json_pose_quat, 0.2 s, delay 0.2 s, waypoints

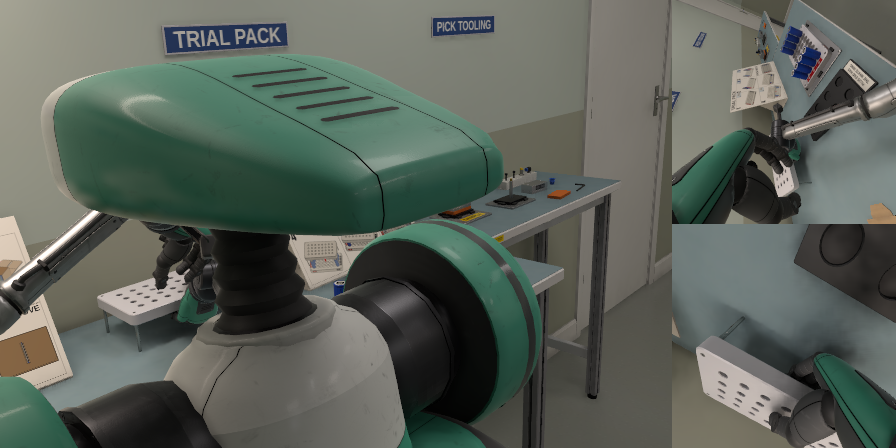R 789 -355 68, 98 -20 5, 5 -1 -100, 16, tips 15 29 124, 21 64 126, 4 57 127, -12 60 121, -28 64 110. L 511 -175 215, 55 13 -83, -22 97 0, 32, tips 15 -24 124, 24 -71 126, 6 -70 125, -10 -41 66, -21 -39 60. Base. Camera -295 261 529, 70 -66 -27, -70 -71 -6
{"right": {"position": [0.789, -0.355, 0.068], "rotation": [0.459, -0.433, 0.534, -0.562], "gripper": 0.016, "thumb": [0.015, 0.029, 0.124], "index": [0.021, 0.064, 0.126], "middle": [0.004, 0.057, 0.127], "ring": [-0.012, 0.060, 0.121], "little": [-0.028, 0.064, 0.110]}, "left": {"position": [0.511, -0.175, 0.215], "rotation": [0.293, -0.107, 0.949, 0.033], "gripper": 0.032, "thumb": [0.015, -0.024, 0.124], "index": [0.024, -0.071, 0.126], "middle": [0.006, -0.070, 0.125], "ring": [-0.010, -0.041, 0.066], "little": [-0.021, -0.039, 0.060]}, "base": [0.000, 0.000, 0.000]}

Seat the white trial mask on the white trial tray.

{"right": {"position": [0.789, -0.355, 0.096], "rotation": [0.481, -0.409, 0.504, -0.590], "gripper": 0.000, "thumb": [0.016, 0.049, 0.118], "index": [0.020, 0.050, 0.122], "middle": [0.005, 0.051, 0.123], "ring": [-0.012, 0.052, 0.121], "little": [-0.027, 0.059, 0.109]}, "left": {"position": [0.511, -0.175, 0.216], "rotation": [0.291, -0.106, 0.950, 0.033]}}
